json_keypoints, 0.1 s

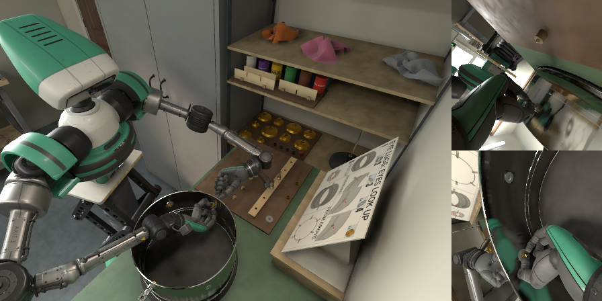R 458 -39 111, 22 97 0, 51 -12 -85, 5, tips 17 31 106, 18 58 109, 7 43 74, -10 40 66, -22 39 59. L 469 0 116, -23 -97 0, 88 -20 44, 0, tips 16 -39 125, 17 -54 125, 6 -45 65, -10 -43 57, -22 -42 52. Base. Camera 652 -504 833, -22 70 -68, 95 30 0
{"right": {"points": [431.7, -156.3, 111.4, 452.1, -37.9, 121.6, 464.7, -40.8, 100.6], "thumb": [17.2, 30.6, 106.4], "index": [18.2, 57.5, 108.8], "middle": [6.6, 43.0, 73.7], "ring": [-10.0, 40.2, 66.0], "little": [-21.7, 39.3, 59.5]}, "left": {"points": [496.3, 116.9, 115.4, 477.8, -2.0, 120.0, 460.2, 2.1, 111.2], "thumb": [16.1, -38.9, 124.8], "index": [16.5, -54.3, 125.3], "middle": [6.1, -44.8, 64.8], "ring": [-9.8, -42.8, 57.3], "little": [-21.5, -41.6, 52.1]}, "base": [0.0, 0.0, 0.000]}

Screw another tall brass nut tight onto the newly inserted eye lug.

{"right": {"points": [431.4, -155.6, 112.8, 453.1, -37.4, 120.3, 463.2, -39.8, 103.3], "thumb": [18.2, 37.4, 103.9], "index": [19.3, 52.0, 104.7], "middle": [6.6, 43.0, 70.7], "ring": [-10.0, 40.2, 63.1], "little": [-20.7, 39.3, 57.5]}, "left": {"points": [495.3, 117.5, 116.2, 476.6, -1.4, 120.9, 459.4, 2.7, 110.7], "thumb": [18.5, -47.2, 121.9], "index": [16.9, -47.8, 123.5], "middle": [6.0, -44.8, 64.4], "little": [-21.6, -41.8, 51.8]}}
